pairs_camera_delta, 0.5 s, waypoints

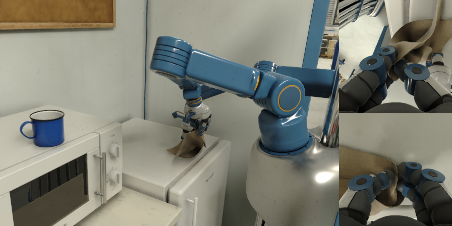R 82 110 1412, -15 86 48, 42 -39 82, 1, tips 0 -12 113, 15 12 115, -15 12 115. L 123 59 1211, 24 83 51, -84 -8 53, 0, tips 0 4 116, 19 -5 118, -17 -9 120. Camera 1426, 5 -95 -31

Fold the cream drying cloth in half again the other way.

R: position x=+1 y=-19 z=-7 grip=-1 thumb thumb_x=+0 thumb_y=+2 thumb_z=-1 index index_x=+0 index_y=-1 index_z=+0 middle middle_x=+0 middle_y=-1 middle_z=-1 | L: position x=+0 y=+0 z=+0 thumb thumb_x=+0 thumb_y=-16 thumb_z=-12 index index_x=-4 index_y=+12 index_z=-7 middle middle_x=+2 middle_y=+15 middle_z=-9
